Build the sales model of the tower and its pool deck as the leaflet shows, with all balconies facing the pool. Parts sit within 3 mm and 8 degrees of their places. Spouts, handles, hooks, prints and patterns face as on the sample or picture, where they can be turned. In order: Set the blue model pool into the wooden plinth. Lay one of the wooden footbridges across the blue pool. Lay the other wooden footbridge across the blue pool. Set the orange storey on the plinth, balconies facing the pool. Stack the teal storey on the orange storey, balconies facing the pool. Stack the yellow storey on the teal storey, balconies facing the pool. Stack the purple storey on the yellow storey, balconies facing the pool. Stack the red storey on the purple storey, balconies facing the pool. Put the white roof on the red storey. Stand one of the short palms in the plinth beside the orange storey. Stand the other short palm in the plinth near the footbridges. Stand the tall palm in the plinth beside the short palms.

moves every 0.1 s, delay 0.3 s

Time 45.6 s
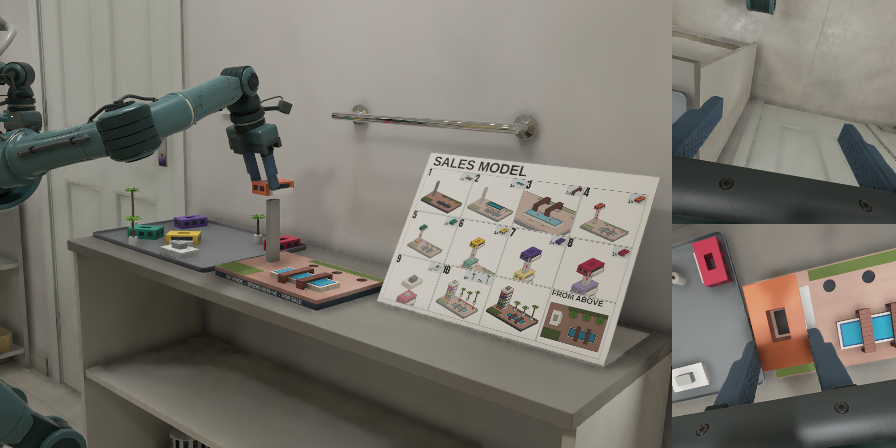C512 R465556613522595521570500429045e417523538 L303558702500600499426500567110e229496699

hold
R500501500
R500503501
R499505501
R499506500
R500506500
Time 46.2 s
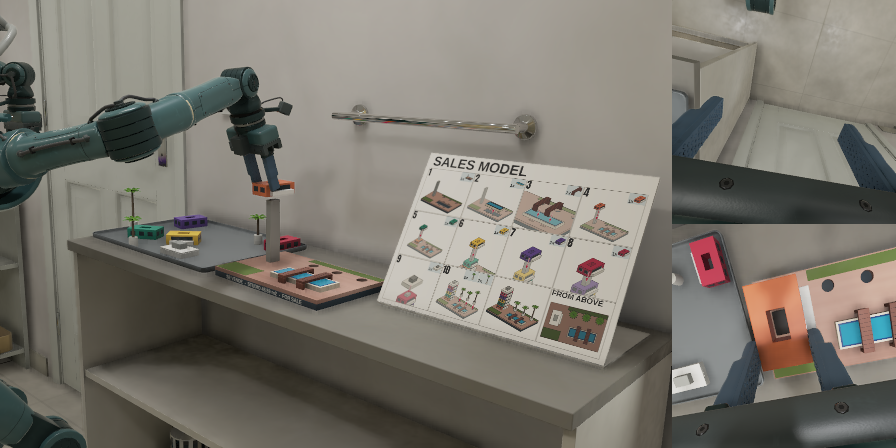C512 R465557613522595521571499429045e417523538 L303558702500600499426500567110e229496699

R500505500
R500505500
R500504500
R500503500
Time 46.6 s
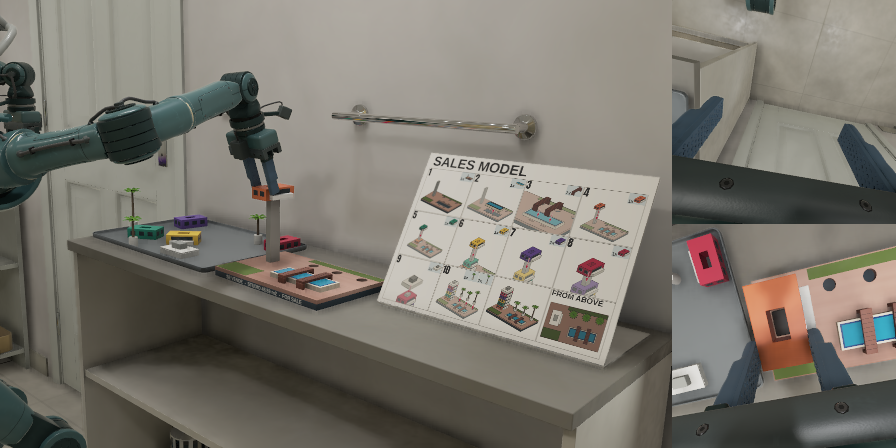C512 R465559614522595521571499429045e417524538 L303558702500600499426500567110e229496699

hold
hold
hold
R500508500
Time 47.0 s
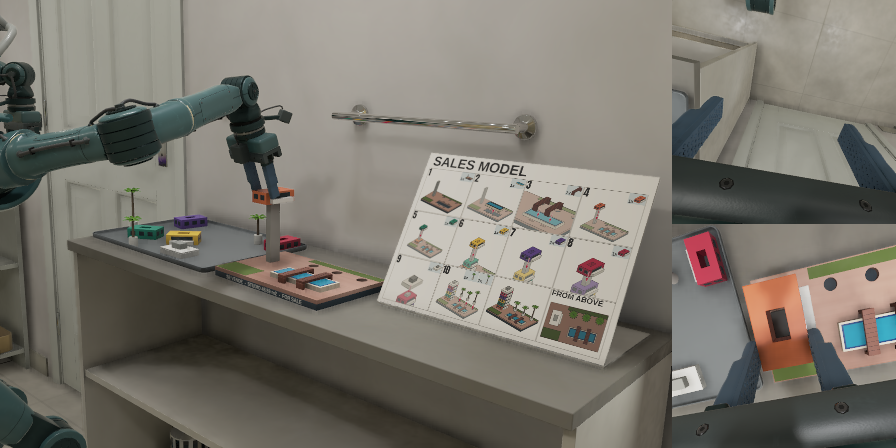C512 R465561614522595521571500429045e417524538 L303558702500600499426500567110e229496699

R500517500
R500527500e500505497
R500531500e499506495
R500534500e499507495
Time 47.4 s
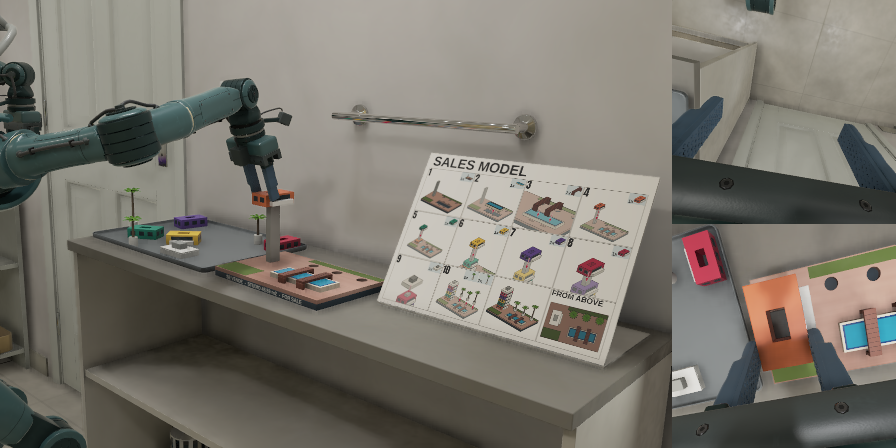C512 R465564614522595521571499429045e417525537 L303558702500600499426500567110e229496699

R500534499
R500534500
R500533500
R500529500
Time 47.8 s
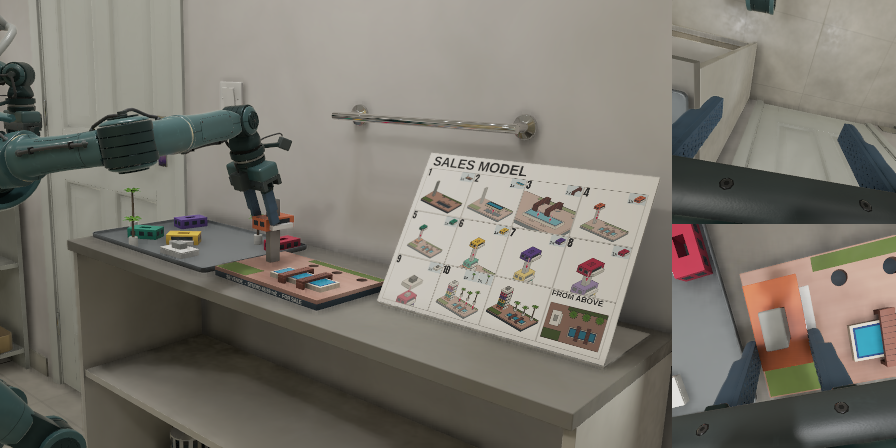C512 R465578613522595521571499429045e417528536 L303558702500600499426500567110e229496699

R500522500
R500515500
R500509500
R500504500
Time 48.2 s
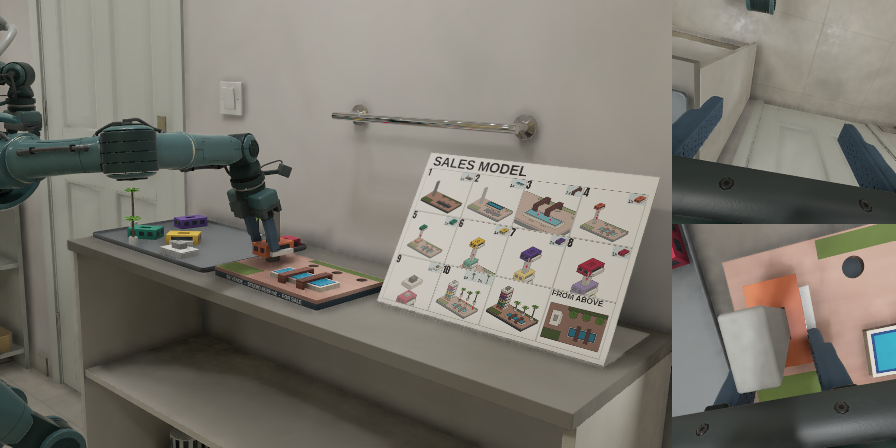C512 R465590614522595521571499429045e418531536 L303558702500600499426500567110e229496699

hold
hold
R500500500500500500510
hold
hold
